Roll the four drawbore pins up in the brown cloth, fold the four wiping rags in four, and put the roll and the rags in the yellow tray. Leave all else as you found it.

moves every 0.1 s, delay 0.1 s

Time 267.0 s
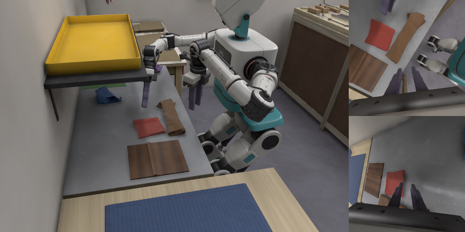C534 R465677529490581443482555581028e491635639 L523657500498600509561494579034e568618440

R491488520507503508500
R490486524509504510500
R488486526509504510500
R487487527509504511503
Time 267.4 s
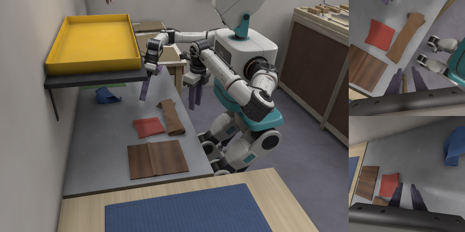C534 R462671538477585452480544588028e491628642 L523657500498600509561494579034e568618440

R486489528509504511500
R486490528509504511500
R484492529509503511500
R484494529509502511500
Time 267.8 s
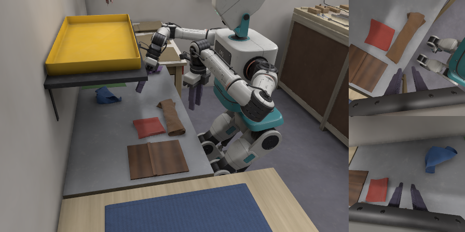C534 R455667550460585465479528594028e492622647 L523657500498600509561494579034e568618440

R482494528509502512500
R481495528509502512500
R480495529509502512500
R480496529509502511500
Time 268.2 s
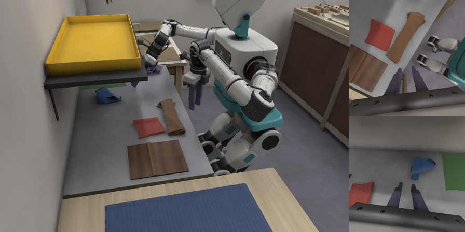C534 R448664561446581476478514597031e493618651 L523657500498600509561494579034e568618440

R483497523507501509500
R489499515505501506500
R494500507
R498500502501500501500
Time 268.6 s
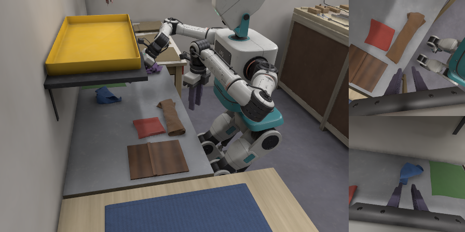C534 R441663571435575486479500598031e494617655 L523657500498600509561494579034e568618440

hold
hold
R499506496500500501500
R497512493499500502500
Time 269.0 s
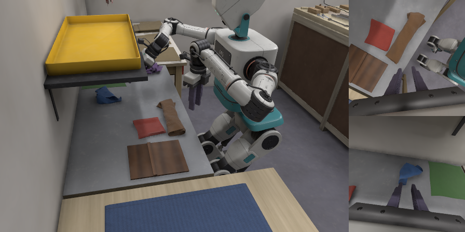C534 R441663571434574486479500598031e495617656 L523657500498600509561494579034e568618440

R495518490499500503500
R493522488499500504500
R493524486499500505500
R493523487499500505500
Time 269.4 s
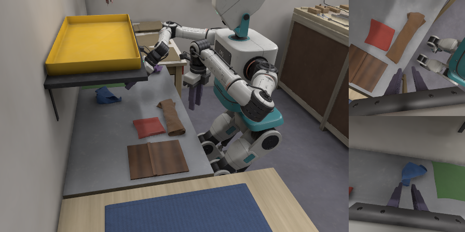C534 R439670567431571485479500598031e493621652 L523657500498600509561494579034e568618440

R495518490
R497513493500500502500
R498506496
hold
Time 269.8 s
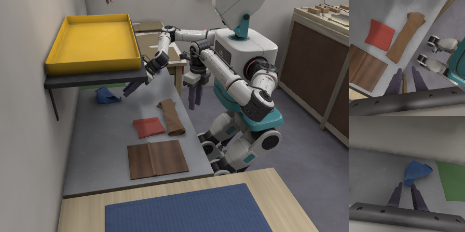C534 R436678563428567485479500598031e492626648 L523657500498600509561494579034e568618440

hold
hold
R497502500
R494506499500500500503
R491510497
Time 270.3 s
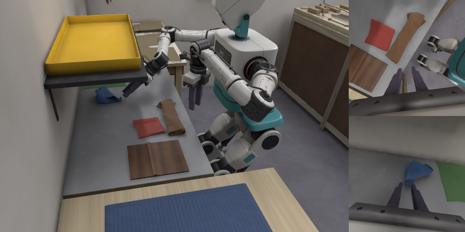C534 R435680562427567485479500598031e492627647 L523657500498600509561494579034e568618440

R488512496
R488513497
R489512497
R491509497
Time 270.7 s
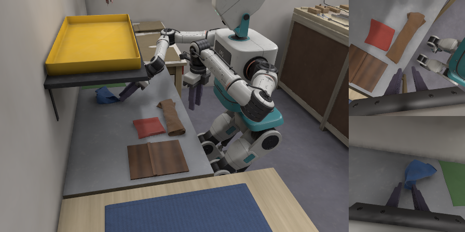C534 R430685561428567485479499598034e491629645 L523657500498600509561494579034e568618440

R493506498
hold
R499501500
hold
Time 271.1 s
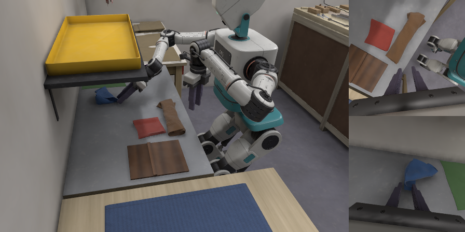C534 R428687560427567485479499598034e491631643 L523657500498600509561494579034e568618440

hold
hold
R500501501499500500493
R500501501499500500487
R500501502500500500500
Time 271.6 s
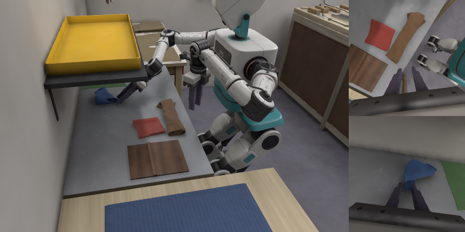C534 R428687560427567484479500598033e491631644 L523657500498600509561494579034e568618440

R499501502500500500480
R499501502
hold
R500501501
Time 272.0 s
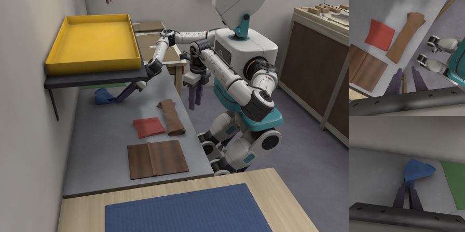C534 R428687561427567484479500598013e491631645 L523657500498600509561494579034e568618440

R500501501500500500493
R499501501500500500493
R499501501501500499503
hold
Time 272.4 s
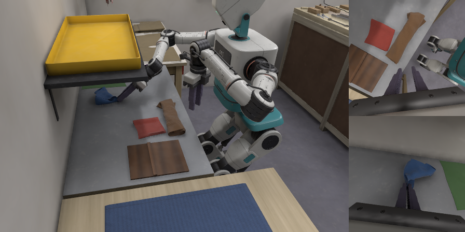C534 R428687561427567484479500598005e491631645 L523657500498600509561494579034e568618440

R500501500500500500500
hold
R500501501500500500495
hold
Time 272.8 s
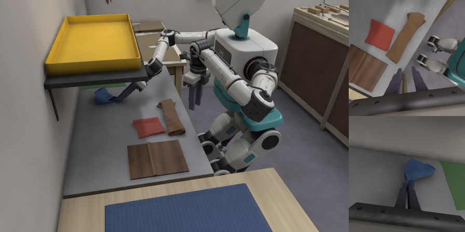C534 R428687561427567484479500598006e491631645 L523657500498600509561494579034e568618440

hold
hold
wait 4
R505492502
R511482505
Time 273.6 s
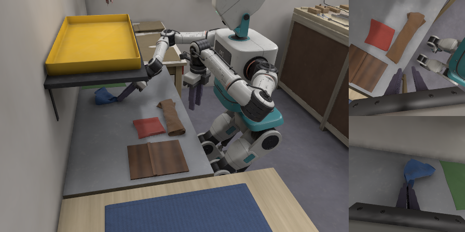C534 R428687561427567484479500598004e491631645 L523657500498600509561494579034e568618440

R517472507
R521466509
R525465511499500499500
R527465512497501498500
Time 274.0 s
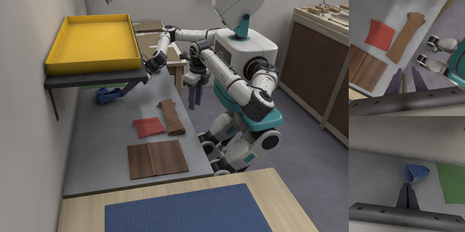C534 R435676565427567484478500598003e492625650 L523657500498600509561494579034e568618440

R529466512496501498500
R530467512496500498500
R529467513496500497500
R529467513496500497500
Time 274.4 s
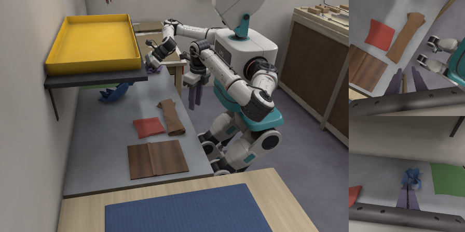C534 R447661570429567480479506598003e495619658 L523657500498600509561494579034e568618440

R527466511496500497500
R524465510495500498500
R521464509495500498500
R520462508495500497500e511481512
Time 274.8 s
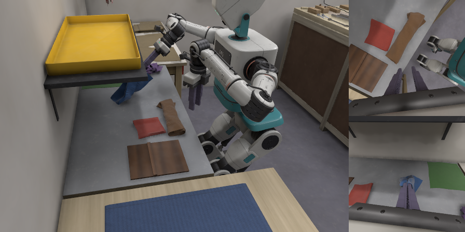C534 R459647575431568476479513597003e500613666 L523657500498600509561494579034e568618440

R518461507495500496500
R517460506495499497500
R516459506494499497500
R515458506494500497500
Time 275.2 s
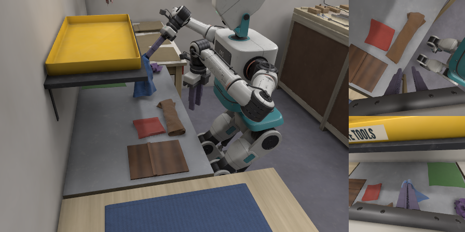C534 R467630579435569470479521595003e504605670 L523657500498600509561494579034e568618440

R514457505495500497500
R512456504495500497500
R511455503494499497500
R510456503494499498500
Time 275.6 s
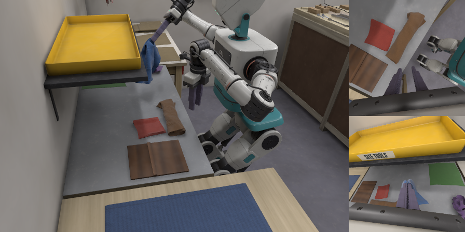C534 R474611581438570464480530593003e507599671 L523657500498600509561494579034e568618440

R507465502496500498500
R503476500497500499500
R501488500
R500496500
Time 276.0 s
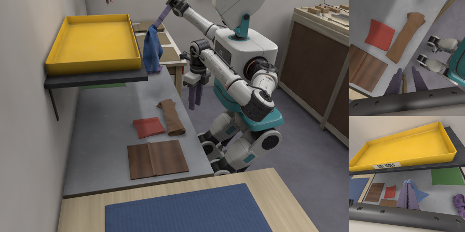C534 R477596582441569459480536591003e509594669 L523657500498600509561494579034e568618440

hold
hold
hold
hold
